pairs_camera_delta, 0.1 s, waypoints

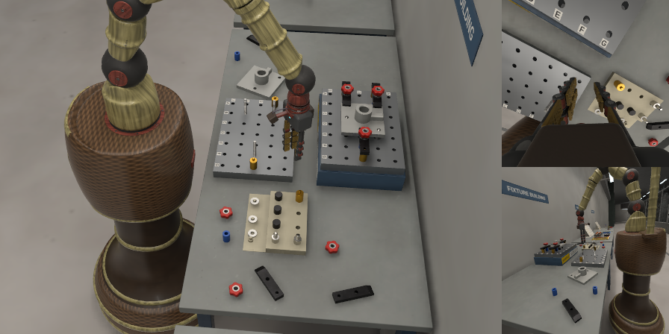R 133 -54 1786, 0 66 75, 43 68 -59, 37. Base. Camera 1427, 0 -67 -74

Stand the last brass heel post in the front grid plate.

position x=+10 y=+49 z=-30 rotation rx=-0.8 ry=+0.1 rz=-0.1 | base forward=+0 left=-1 turn_left=+0.0
